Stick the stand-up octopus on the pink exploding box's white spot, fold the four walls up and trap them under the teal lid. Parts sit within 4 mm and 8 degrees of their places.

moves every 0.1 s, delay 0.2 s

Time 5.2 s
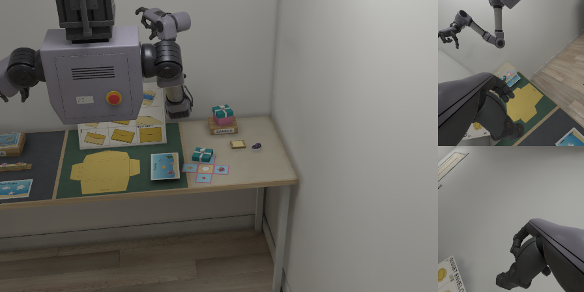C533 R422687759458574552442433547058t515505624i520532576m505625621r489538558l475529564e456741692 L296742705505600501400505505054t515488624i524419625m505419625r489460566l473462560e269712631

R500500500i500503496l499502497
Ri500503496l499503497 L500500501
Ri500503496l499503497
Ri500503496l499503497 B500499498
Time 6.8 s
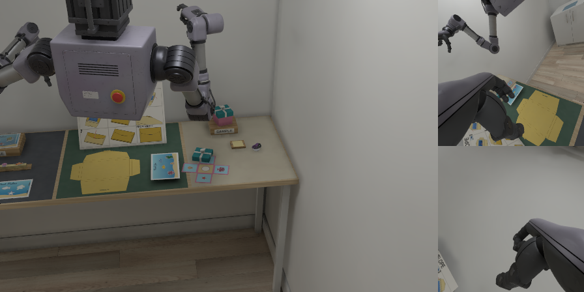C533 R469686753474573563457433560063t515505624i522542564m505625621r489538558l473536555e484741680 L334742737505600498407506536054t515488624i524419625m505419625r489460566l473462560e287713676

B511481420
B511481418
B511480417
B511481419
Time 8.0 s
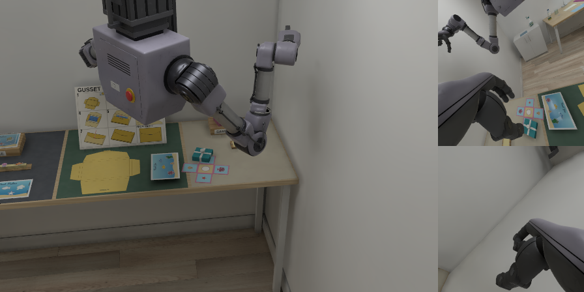C533 R562686689521573565506433574063t515505624i522542564m505625621r489538558l473536555e526741623 L449742763502600495452506587054t515488624i524419625m505419625r489460566l473462560e373713747

B505492462
B504493470
B503495479
B502497487
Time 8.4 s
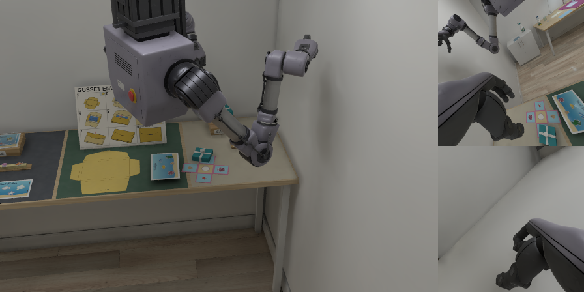C533 R575686667530573561517433572063t515505624i522542564m505625621r489538558l473536555e530741607 L475742758502600495466506594054t515488624i524419625m505419625r489460566l473462560e399713753

hold
hold
B500500500
R500501500 L500501500
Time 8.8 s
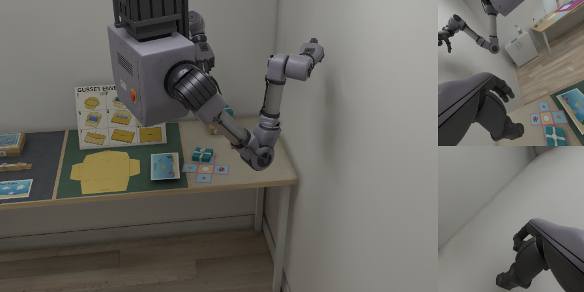C533 R577686662532573560519433572063t515505624i522542564m505625621r489538558l473536555e530741604 L480742756502600495469506595054t515488624i524419625m505419625r489460566l473462560e402713754

R500504500e500504500 L500504500e500504500
R500508500e500508500 L500508500e500509500
R500512500e501512500 L500512500e500513500
R500515500e501516500 L500515500e500516500
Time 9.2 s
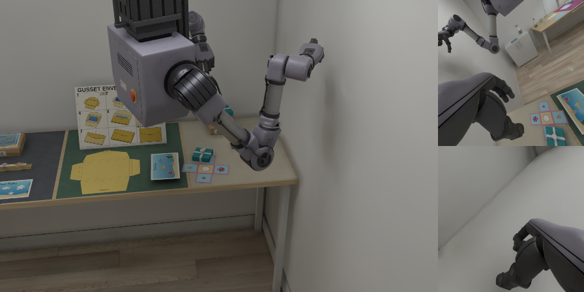C533 R577687662532573560519433572063t515505624i522542564m505625621r489538558l473536555e530743604 L480743756502600495469506595054t515488624i524419625m505419625r489460566l473462560e402715754

R500519500e500520500 L500519500e500520500
R500522500e499522499 L500522500e500522499
R500526500e496525497 L500526500e500524498
R500525500e497523498 L500525500e500523498
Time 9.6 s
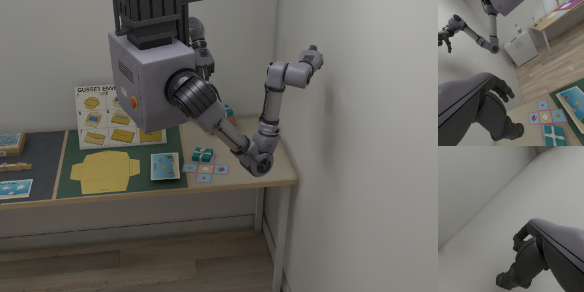C533 R577694662532573560519433572063t515505624i522542564m505625621r489538558l473536555e530749604 L480749756502600495469506595054t515488624i524419625m505419625r489460566l473462560e402720754

R500521500e499521499 L500521500e500521500
R500520500e500520500 L500519500e500520500
R500521500e500521500 L500520499e500520500
R500520500e500520500 L500520500e500521500
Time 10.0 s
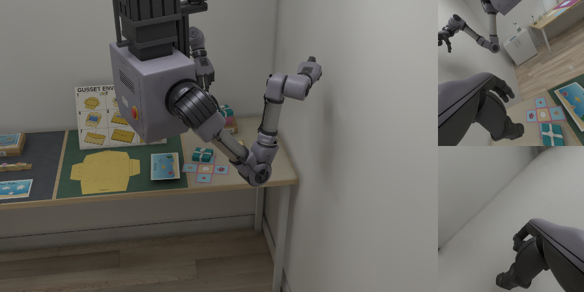C533 R577704662532573560519433572063t515505624i522542564m505625621r489538558l473536555e529759604 L480760756502600495469506595054t515488624i524419625m505419625r489460566l473462560e402730754

R500520500e501520500 L500520500e500520500
R500520500e500520500 L500520500e500520500
R500520500e500520500 L500520500e500520500
R500519500e501519500 L500519500e500520500
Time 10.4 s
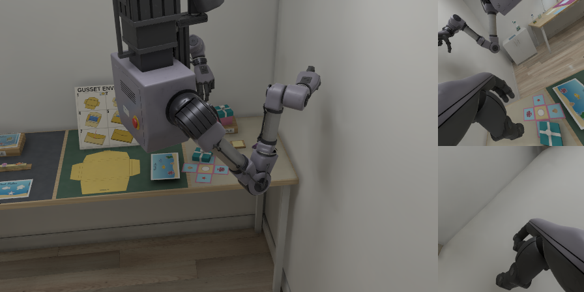C533 R577714662532573560519433572063t515505624i522542564m505625621r489538558l473536555e529770604 L480770756502600495469506595054t515488624i524419625m505419625r489460566l473462560e402741754

R500520500e500520500 L500520500e500521500
R500520500e500520500 L500520500e500521500
R500520500e500521500 L500520500e500521500
R500521500e500521500 L500521500e500521500
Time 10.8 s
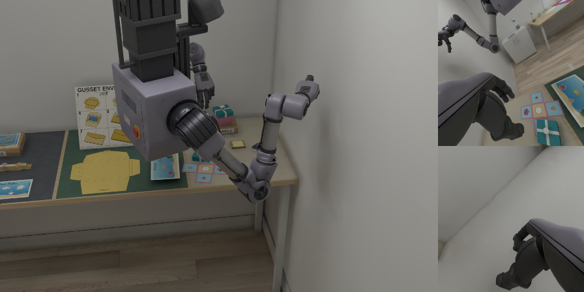C533 R577722662532573560519433572063t515505624i522542564m505625621r489538558l473536555e529776604 L480777756502600495469506595054t515488624i524419625m505419625r489460566l473462560e402748754

R500521500e500521500 L500520500e500521500
R500521500e500521500 L500521500e500521500
R500520500e500520500 L500520500e500520500
R500521500e499521500 L500522500e500521500
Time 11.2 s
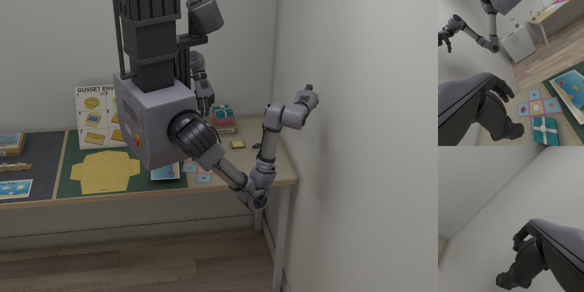C533 R577731662532573560520433572063t515505624i522542564m505625621r489538558l473536555e529786604 L480787756502600495469506595054t515488624i524419625m505419625r489460566l473462560e402757754

R500520500e500520500 L500520500e500520500
R500520500e500520500 L500519500e500520500
R500521500e500521500 L500520500e500521500
R500520500e501520500 L500520500e500521500
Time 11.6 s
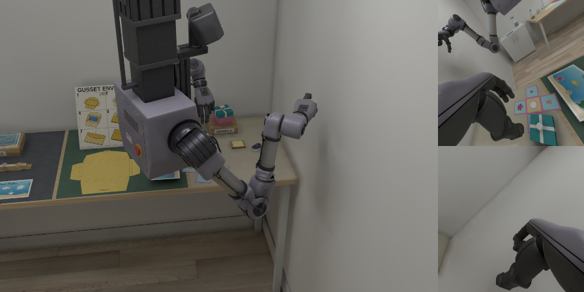C533 R577741662532573560520433572063t515505624i522542564m505625621r489538558l473536555e529797604 L480797756502600495469506595054t515488624i524419625m505419625r489460566l473462560e402768754

R500519500e501520501 L500520500e500520500
R500519500e501519500 L500519500e500520500
R500521500e499521500 L500521500e500521500
R500521500e500521500 L500521500e500521500
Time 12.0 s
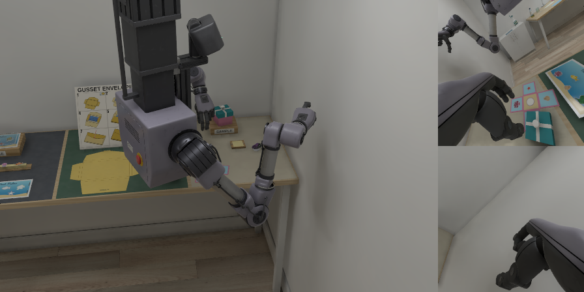C533 R577750662532573560520433572063t515505624i522542564m505625621r489538558l473536555e529805604 L480805756502600495469506595054t515488624i524419625m505419625r489460566l473462560e402777754

R500521500e500521500 L500521500e500521500
R500520500e501521500 L500520500e500520500
R500518500e502519501 L500518500e500519501
R500514500e505516503 L500514500e500517502
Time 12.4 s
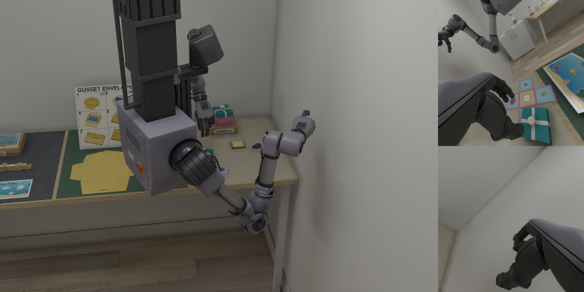C533 R577758662532573560520433572063t515505624i522542564m505625621r489538558l473536555e529812604 L480813756502600495469506595054t515488624i524419625m505419625r489460566l473462560e402784754

R500510500e503512502 L500510500e500512502
R500506500e501506501 L500506500e500507500
R500502500
hold
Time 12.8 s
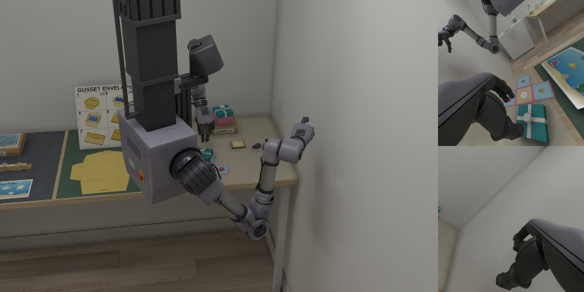C533 R577764662532573560520433572063t515505624i522542564m505625621r489538558l473536555e530819604 L480820756502600495469506595054t515488624i524419625m505419625r489460566l473462560e402791754

hold
hold
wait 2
L499510499t500496500i500503500m500503500
L498520499t500494500i500505500m500505500
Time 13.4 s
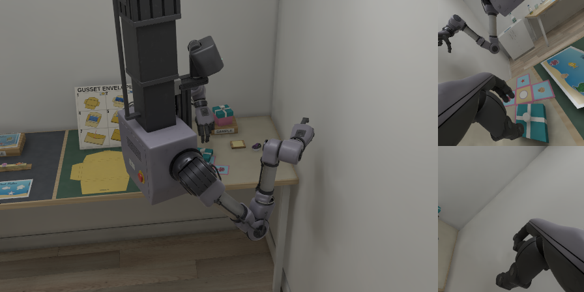C533 R577764662532573560520433572063t515505624i522542564m505625621r489538558l473536555e530820604 L480820756502600495469506595054t515488624i524419625m505419625r489460566l473462560e402791754

L498525498500501500500
L499525498t500496500i500505500m500505500
L499521499t500497500i500505500m500505500
L499518500t500497500i500505500m500505500
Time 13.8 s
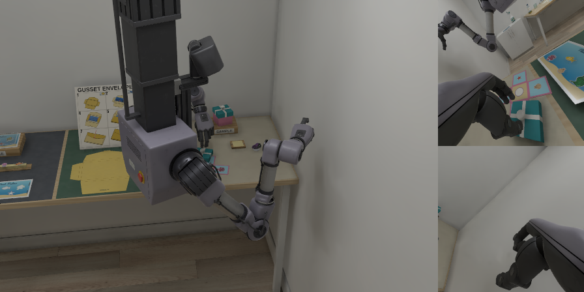C533 R577764662532573560520433572063t515505624i522542564m505625621r489538558l473536555e530820604 L479830756502600495469506595043t515482624i523424625m505424625r489460566l473462560e402797751

L500516500t500497500i500505500m500505500
L500514500t500496500i500505500m500505500
L500508500t500496500i500505500m500505500
Lt500496500i500505500m500505500
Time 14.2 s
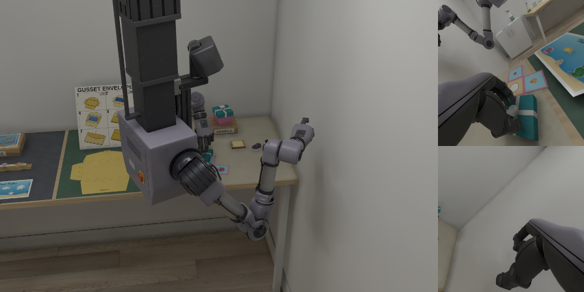C533 R577764662532573560520433572063t515505624i522542564m505625621r489538558l473536555e530820604 L479836756502600495469506595034t515479624i523430625m505430625r489460566l473462560e403800749

Lt500496500i500505500m500505500
L500500500t500496500i500505500m500505500
Lt500496500i500505500m500505500
Lt500496500i500505500m500505500
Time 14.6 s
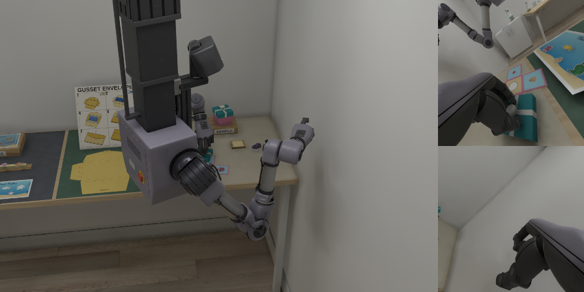C533 R577764662532573560520433572063t515505624i522542564m505625621r489538558l473536555e530820604 L479837756502600495469506595022t515474624i522437625m505437625r489460566l473462560e403801748

Lt500496500i500505500m500505500
Lt500501500i500505500m500499500
Lt500495499i500502499m500502499r500500499
Lt501487496i500504498m500506497r500500497l500500498
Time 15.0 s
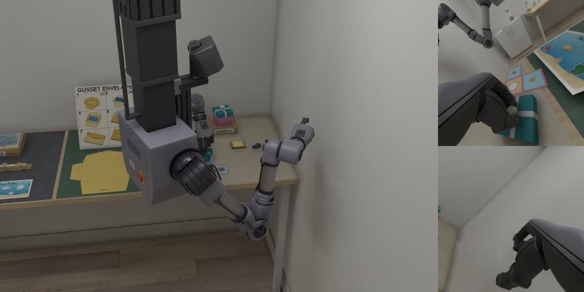C533 R577764662532573560520433572063t515505624i522542564m505625621r489538558l473536555e530820604 L479837755502600495470506595017t515472625i521441626m505440626r489460566l473462560e403801748

Lt501483496i500505498m500508497
Lt501485496i500506498r500500497l500500497
L500499500i499507498r500500497
L500489501r500500497l500500498
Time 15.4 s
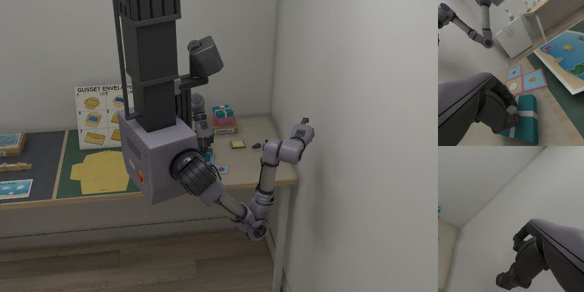C533 R577764662532573560520433572063t515505624i522542564m505625621r489538558l473536555e530820604 L479838756502600495469506595014t515470624i521441625m505440625r489460564l473462558e403801748

L501480504501498500500r500500497l500500498
L504483515501492500500
L507490526500487500500r500499497l500500498
L508497531500484500500
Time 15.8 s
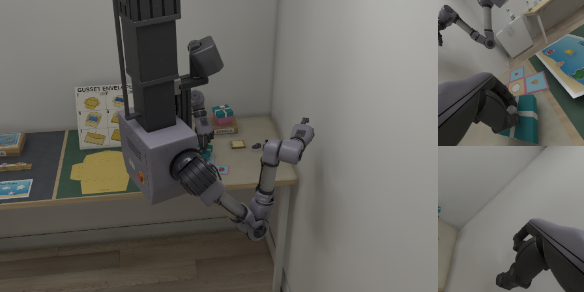C533 R577764662532573560520433572063t515505624i522542564m505625621r489538558l473536555e530820604 L480832758502600496465505593014t515470624i521442625m505440626r489460560l473462555e402797751

L508502531501484500500m500509496r500499498l500499498
L507507528501485500500r500499498l500499498
L506511523500488500500t501483495i499508497l500499498
L504515514500493500500t502481494i499509497m500510496r500499499
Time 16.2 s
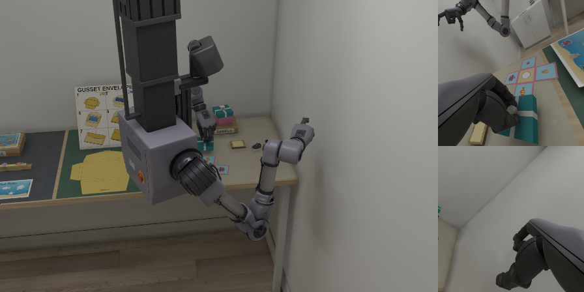C533 R577764662532573560520433572063t515505624i522542564m505625621r489538558l473536555e530820604 L483832772502600496444504583014t515470624i521442625m505440625r488459557l473462553e405796752

L502516505i499510496m500511495r500499499l500499499
L500510500
Lt501486496i500506498m500508497l500499499
L500501500501500500500m500507497l500499499
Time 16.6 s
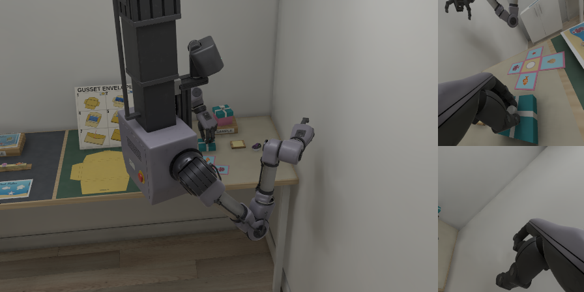C533 R577764662532573560520433572063t515505624i522542564m505625621r489538558l473536555e530820604 L484837775503600496439505579014t515470624i521442625m505440625r488457556l472461552e407799751

L500500500
Lt498507500i500496500m500495500
Lt498510499m500496499
Lt498511499i500496500m500496499
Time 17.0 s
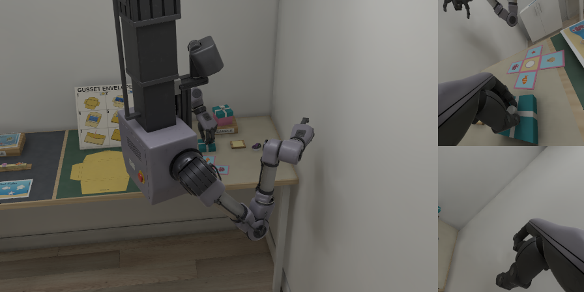C533 R577764662532573560520433572063t515505624i522542564m505625621r489538558l473536555e530820604 L484838775503600497439504579016t515471624i521441625m505439625r488457555l472460551e407799750

Lt498508500i500497500m500497500
Lt500501500i500499500m500499500
Lt500497501m500500501
Li500501500
